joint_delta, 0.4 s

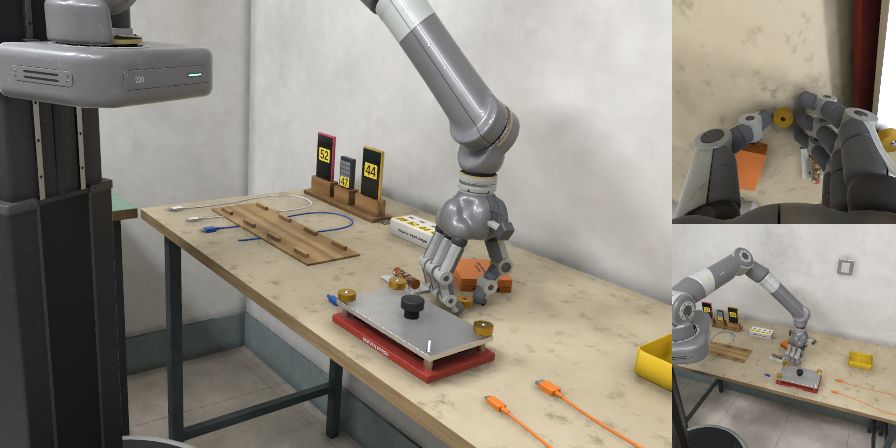R joints -54 76 -43 86 52 54 106, 601 243 24, 0 0 -100, -72 -69 0, 34, tips 0 -29 176, 30 27 178, 0 28 178, -30 27 178. Torso joints 888. Base. Camera 874 -800 458, -42 86 -30, 89 46 5

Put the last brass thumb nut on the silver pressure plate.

R500500501501502498499476t500508499i500493499m500494500r500493499 B500500500
